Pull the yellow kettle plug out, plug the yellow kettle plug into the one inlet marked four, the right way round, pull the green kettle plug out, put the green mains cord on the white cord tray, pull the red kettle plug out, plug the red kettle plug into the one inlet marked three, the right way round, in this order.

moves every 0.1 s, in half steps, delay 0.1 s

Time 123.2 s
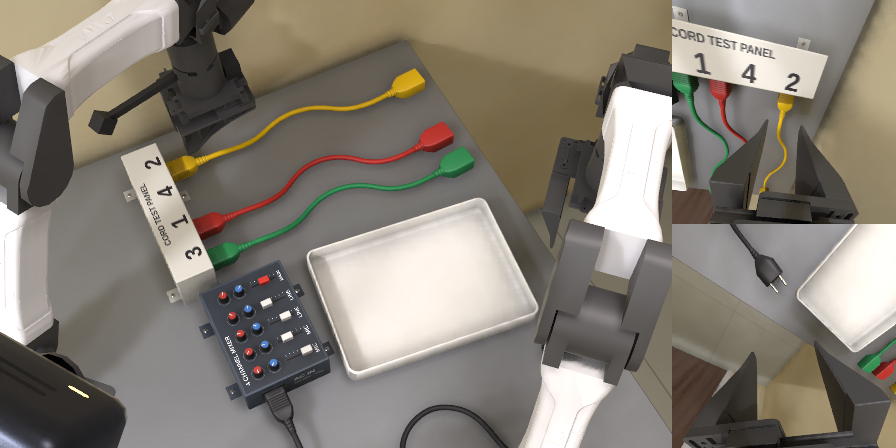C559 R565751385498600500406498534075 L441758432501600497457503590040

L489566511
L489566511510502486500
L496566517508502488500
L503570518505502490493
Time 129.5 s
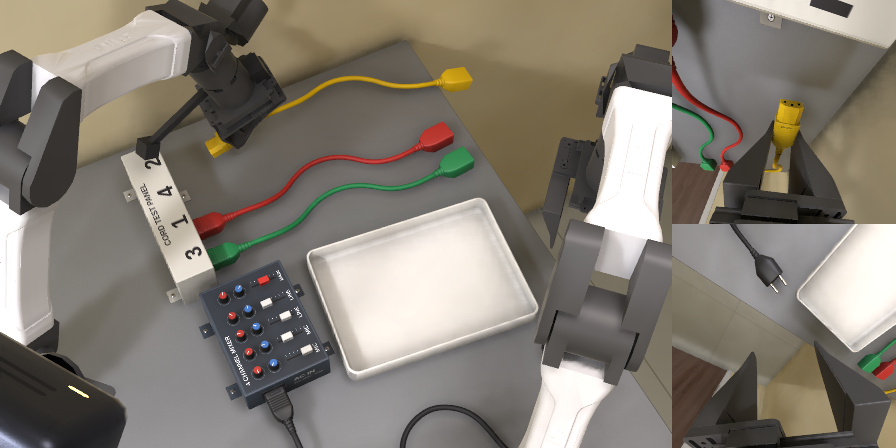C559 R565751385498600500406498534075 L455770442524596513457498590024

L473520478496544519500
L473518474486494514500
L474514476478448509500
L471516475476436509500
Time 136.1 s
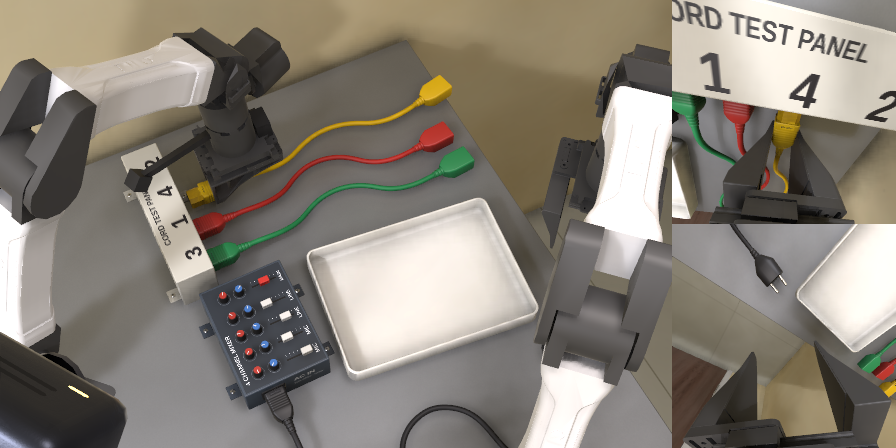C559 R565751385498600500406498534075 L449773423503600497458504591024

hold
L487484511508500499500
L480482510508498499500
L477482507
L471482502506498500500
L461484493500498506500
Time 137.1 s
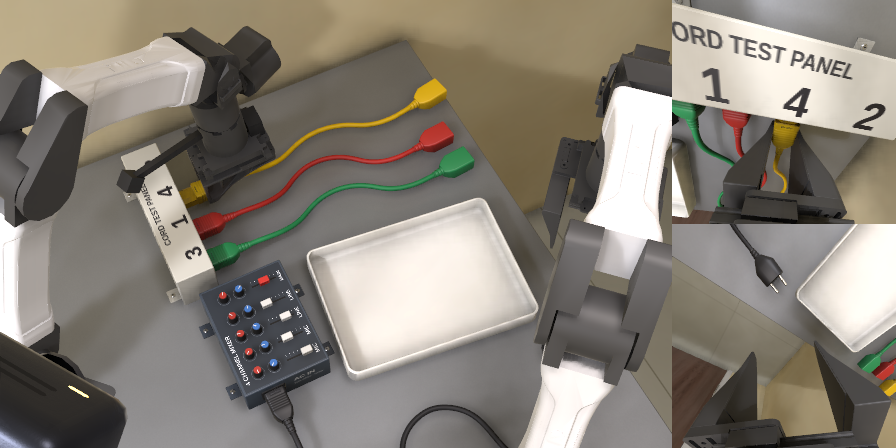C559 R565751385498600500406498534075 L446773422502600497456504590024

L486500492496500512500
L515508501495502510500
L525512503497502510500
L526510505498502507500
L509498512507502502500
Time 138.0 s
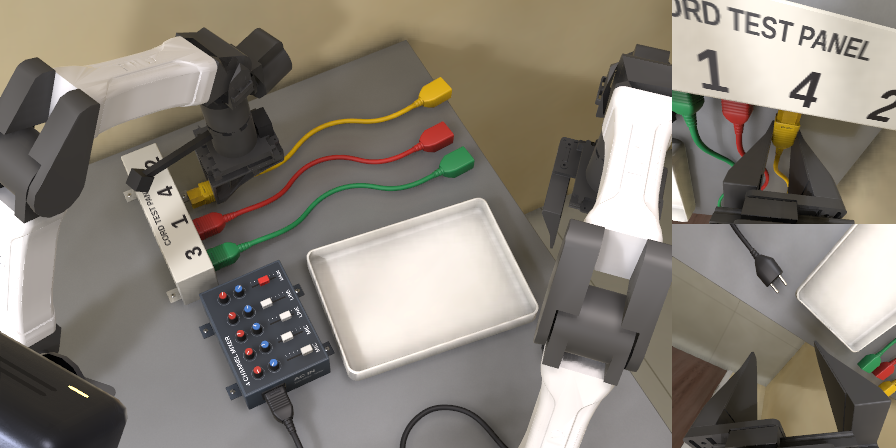C559 R565751385498600500406498534075 L449774423502600497457504590024

L504484505505502490500
hold
hold
hold
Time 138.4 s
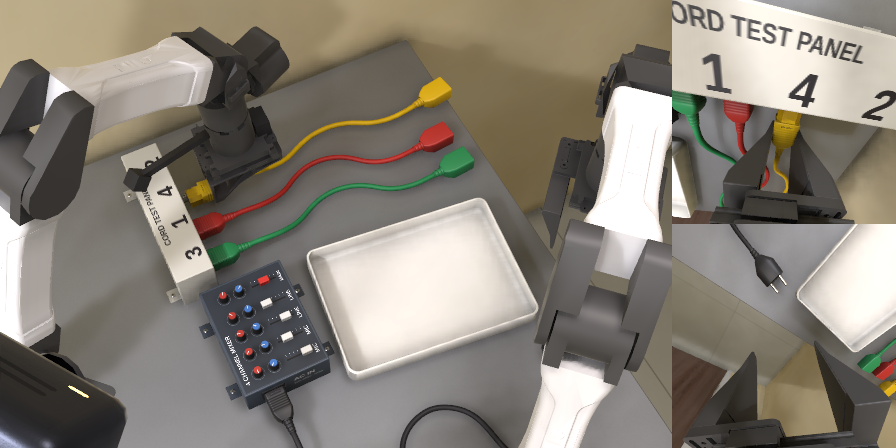C559 R565751385498600500406498534075 L448773422503600497458504591024

L497508497497500497500
L490524491492500501500
L488512492496498500500
L490494495500498496500
L491486499503498492500
L489482500504498494500
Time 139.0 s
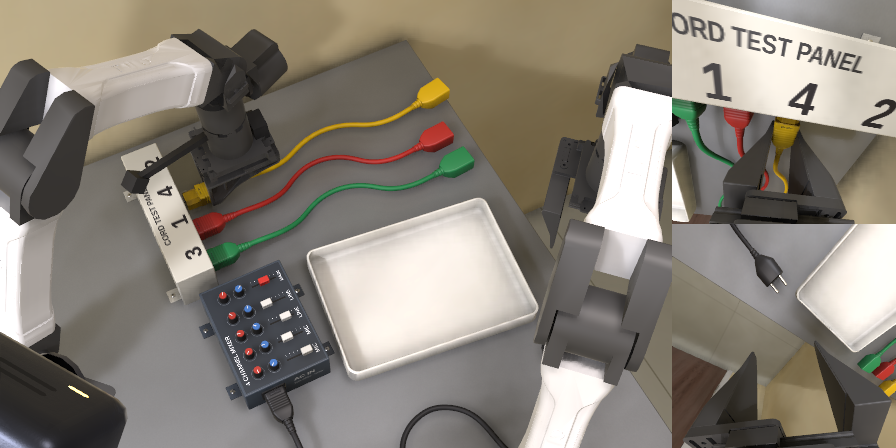C559 R565751385498600500406498534075 L447774421501600495457505590024

L474480488500498500500
L462482478494498507500
L458486475490498508500
hold
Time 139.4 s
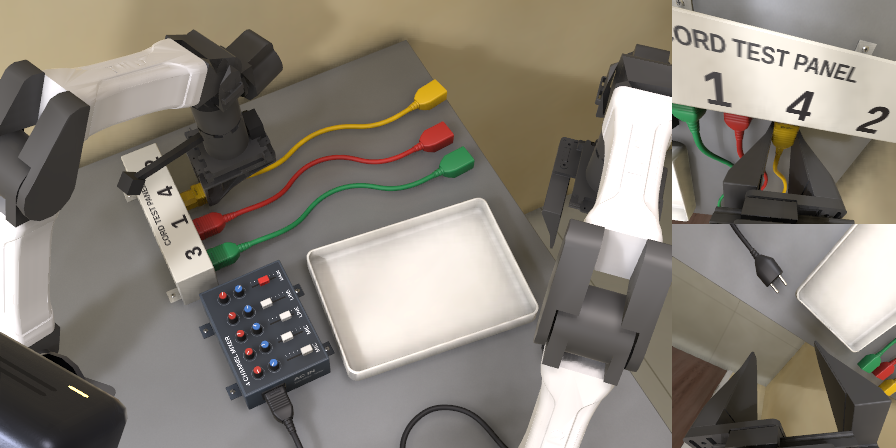C559 R565751385498600500406498534075 L446774421501600496456504590024

L466484479492498507500
hold
L456480470490496512500
L397460426472484545500
L335438381452470576500
L312428360444466590500
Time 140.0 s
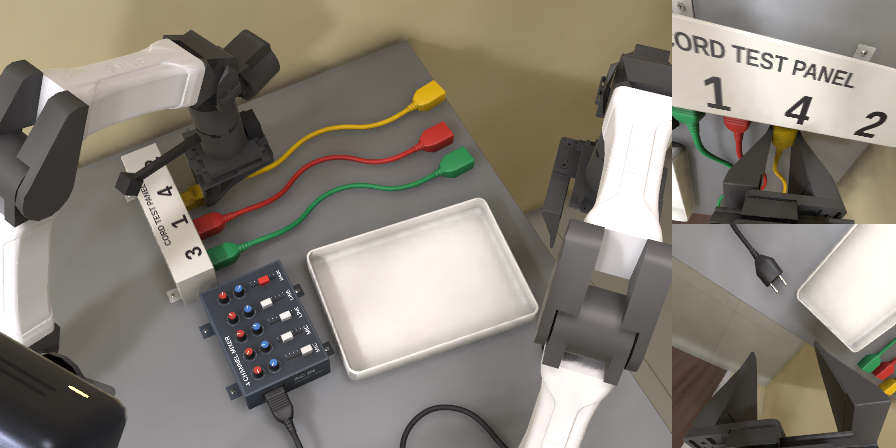C559 R565751385498600500406498534075 L445774421501600495456505590024

L301424349437474592500
L304424343428516585500
L304424343421552575500
L306422345419560574500
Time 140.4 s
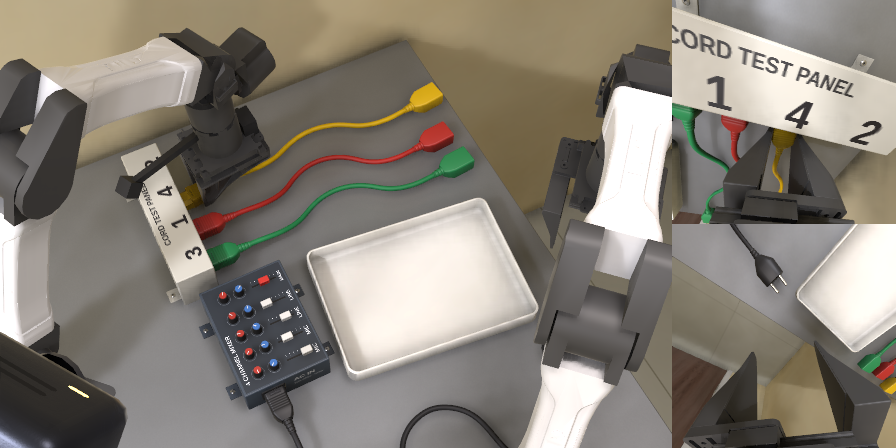C559 R565751385498600500406498534075 L443774420499600495450504586024

L313422351423546574500
L311422356434496585500
L309422357442456595500
L309422357444448596500
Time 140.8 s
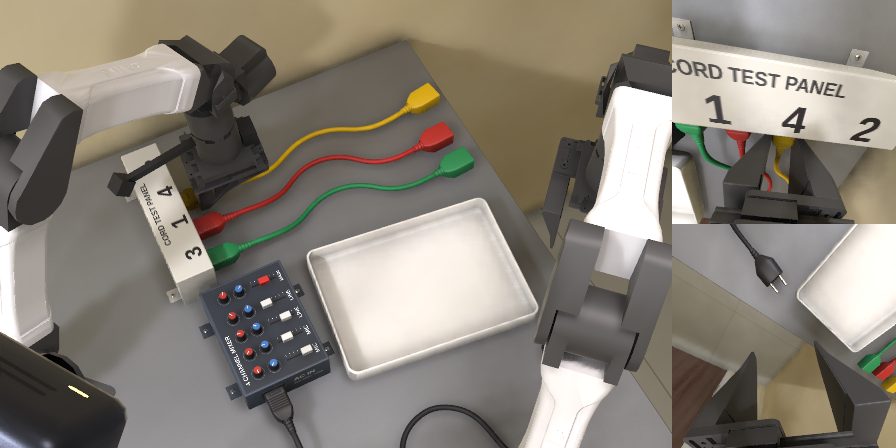C559 R565751385498600500406498534075 L442774419499600494461505592024

L308424355441458593500
L310424348429506585500
L310426348420544577500
L312424349420552575500
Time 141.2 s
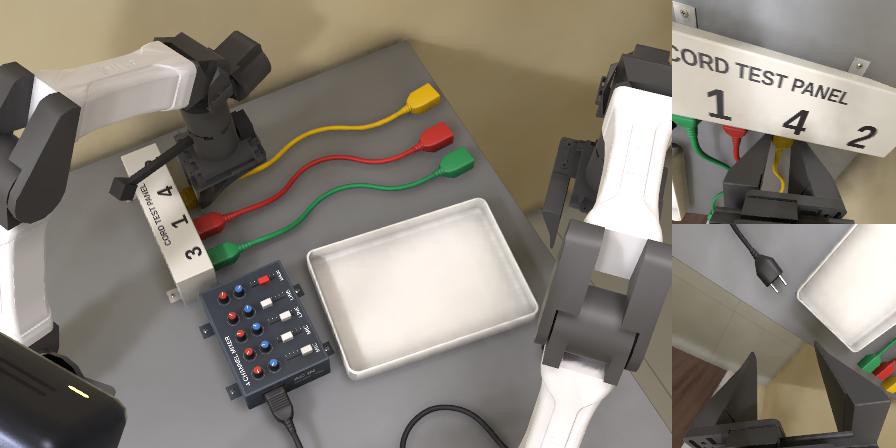C559 R565751385498600500406498534075 L442774419499600495452504588024

L311424351423542578500
L310424354433496588500
L310424354440458596500
L310424354443450597500
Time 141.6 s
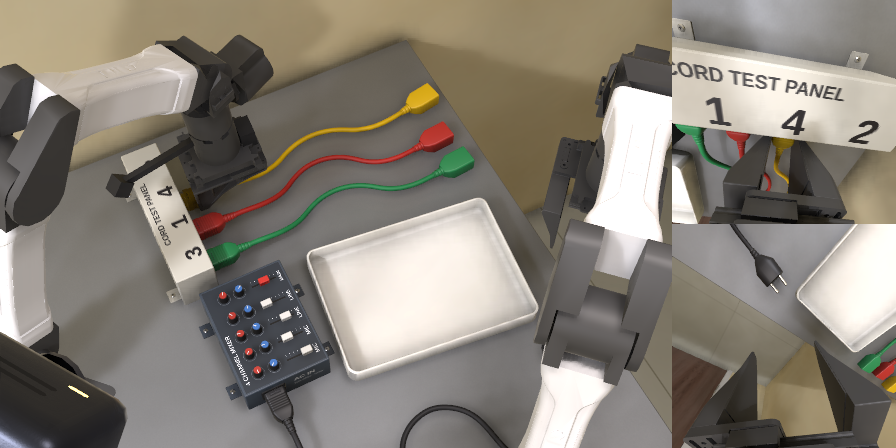C559 R565751385498600500406498534075 L442774419499600495461505592024

L309424352440460596500
L310426348428504587500
L310426348421544579500
L310426348418552578500
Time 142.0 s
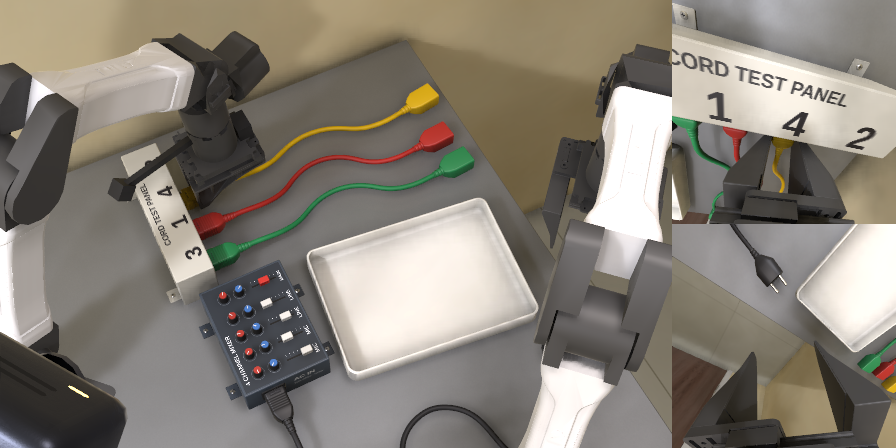C559 R565751385498600500406498534075 L442774420500600496452503588024

L313424351421542579500
L310424354431496588500
L310424354440458596500
L310424354441450597500
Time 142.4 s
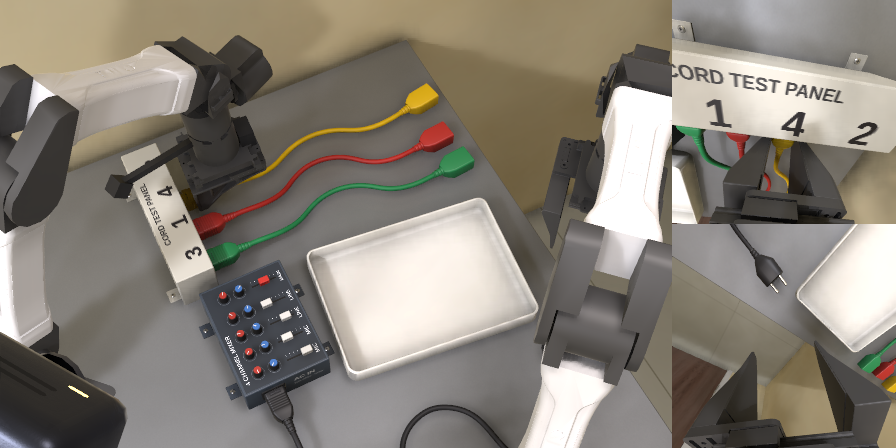C559 R565751385498600500406498534075 L442774419499600495461504592024

L309426352437460594500
L310428348428506587500
L310428348419544580500
L310428348418552578500
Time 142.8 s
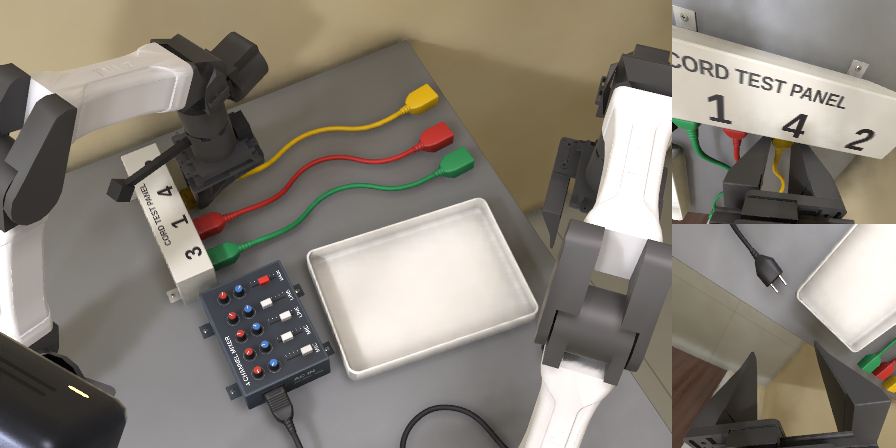C559 R565751385498600500406498534075 L441774419500600496452503588024

L313426351421542579500
L310424354432496586500
L310424354439458594500
L310424354442450595500
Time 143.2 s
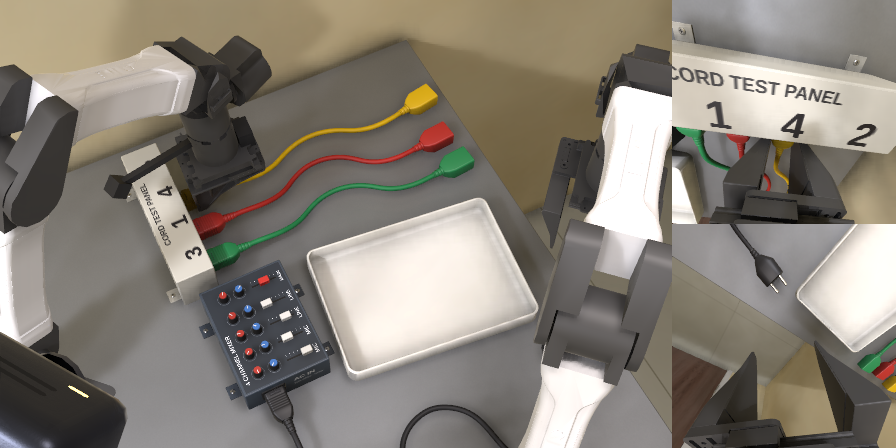C559 R565751385498600500406498534075 L441774418499600495461504592024

L310426354439460594500
L310426350428506587500
L310428348421544579500
L311428347418552576500
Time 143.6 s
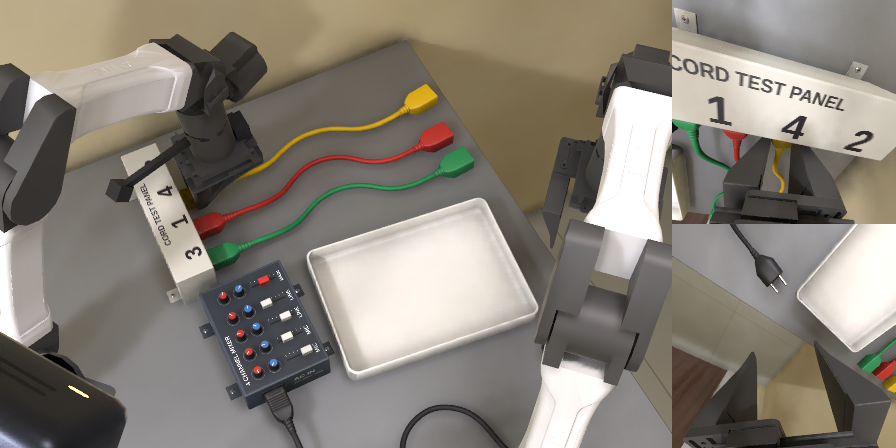C559 R565751385498600500406498534075 L441774419500600496452504588024

L313426351421542579500
L312424355433496588500
L312424355440458596500
L312424355441450597500
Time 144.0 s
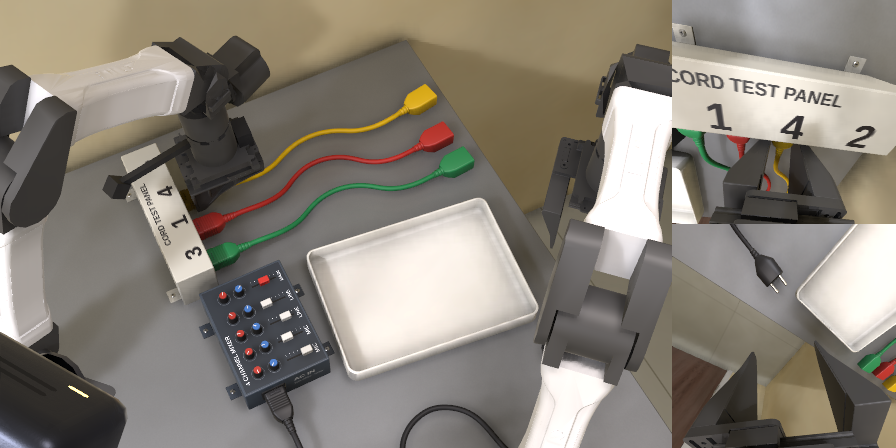C559 R565751385498600500406498534075 L441774418499600495461504592024

L309426352437460594500
L311428351428506587500
L313428351421542579500
L313426351418550578500
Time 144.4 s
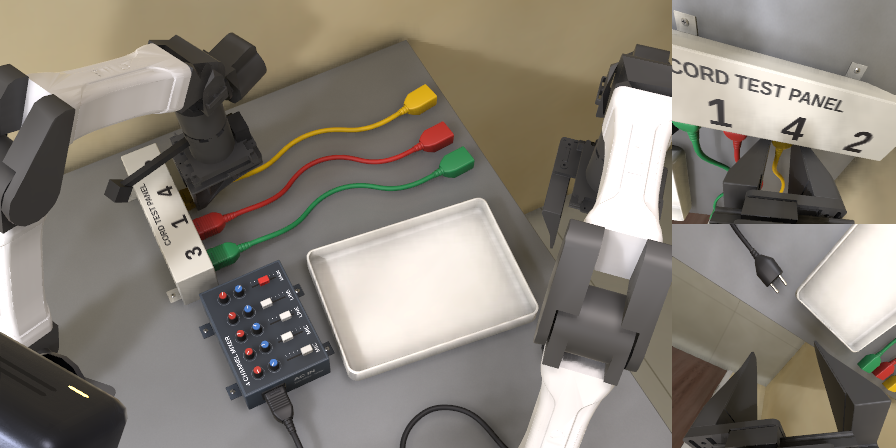C559 R565751385498600500406498534075 L441774419500600496453504588024

L313426351421542579500
L314426354430500586500
L323430362442466588500
L368452394455482566500
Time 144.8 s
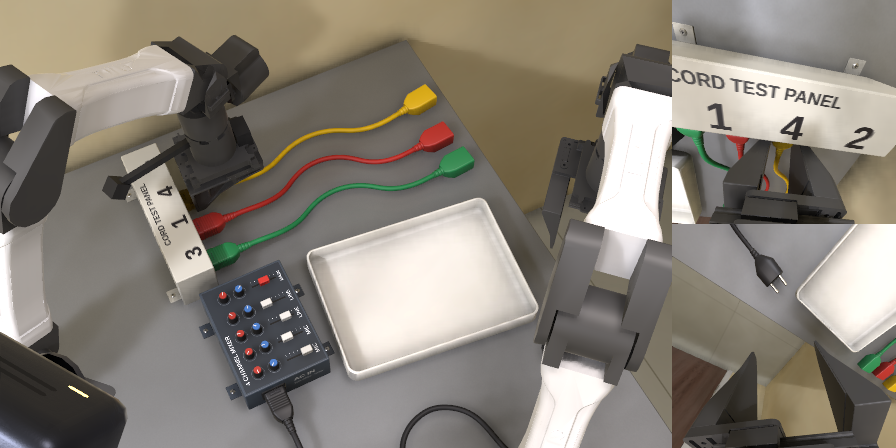C559 R565751385498600500406498534075 L441774419499600495459504591024

L421478432469508537500
L483488479490512508500
L535494519508506486500
L545494528513504482500
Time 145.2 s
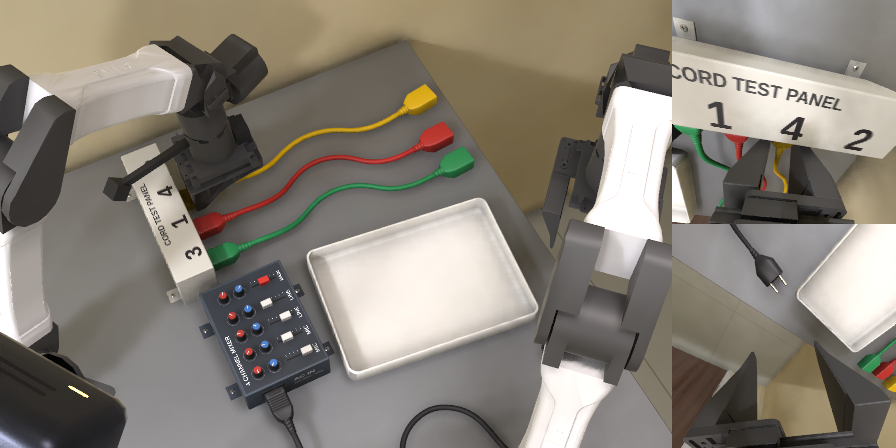C559 R565751385498600500406498534075 L443774419502600496457504590024

L543494529513502482500
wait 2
L528492517508502488500
L521492509505502492511
L517488504502502495500
L511480500501500497504
L507450497504498500500
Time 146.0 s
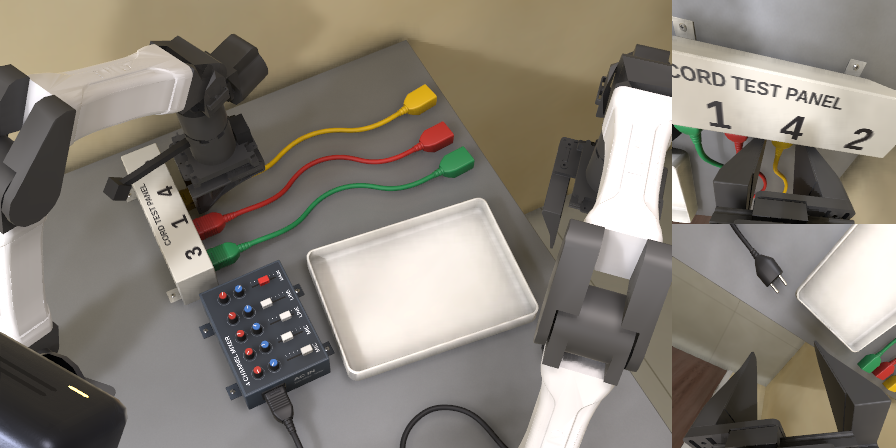C559 R565751385498600500406498534075 L443774419502600496457504590039

L505418492508494503500
L517402477510492503500
L529400459511492500500
L541428433511492500500
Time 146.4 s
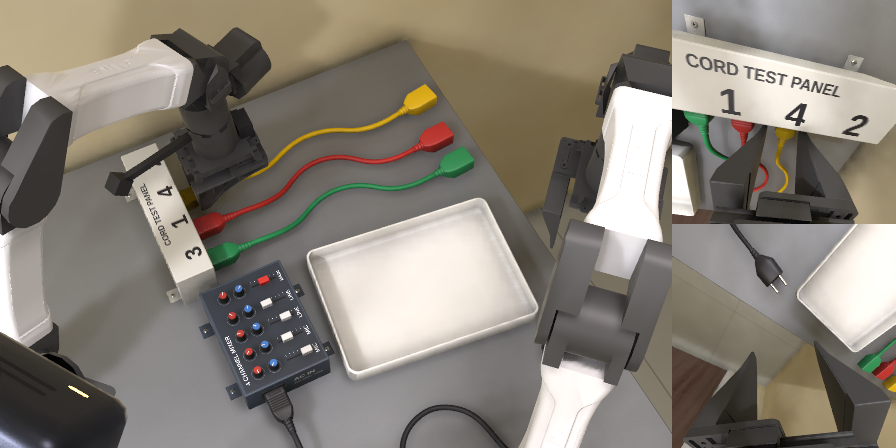C559 R565751385498600500406498534075 L445767419502600498456503590039

L548464411508494499500
L548494401506496500500
L539520400503498503500
L520552424501496508500
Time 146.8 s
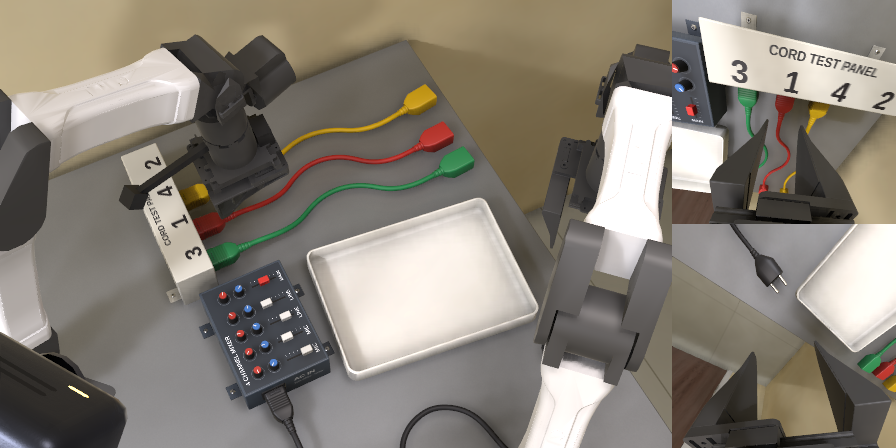C559 R565751385498600500406498534075 L453762406504600500459501591039

L507578457500494511500
L501580485
L500572500504494505494
L500556504503496503500
